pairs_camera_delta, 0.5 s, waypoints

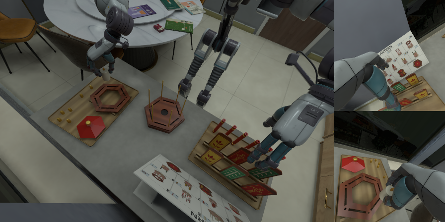R -314 -200 750, -10 53 84, -94 22 -25, 31, tips 22 31 153, 33 83 154, 9 82 154. L 283 88 443, -9 52 85, 57 -67 48, 119, tips 22 14 152, 30 -130 154, 6 -130 154. Base. Camera 704, 9 -53 -85

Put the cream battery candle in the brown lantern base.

R: position x=+166 y=+26 z=-106 rotation rx=-0.3 ry=+1.4 rz=+2.1 grip=-15 thumb thumb_x=+1 thumb_y=+7 thumb_z=-2 index index_x=+0 index_y=-3 index_z=-1 middle middle_x=+0 middle_y=-3 middle_z=-1 | L: position x=+0 y=+0 z=+0 | base forward=+0 left=+0 turn_left=+0.0
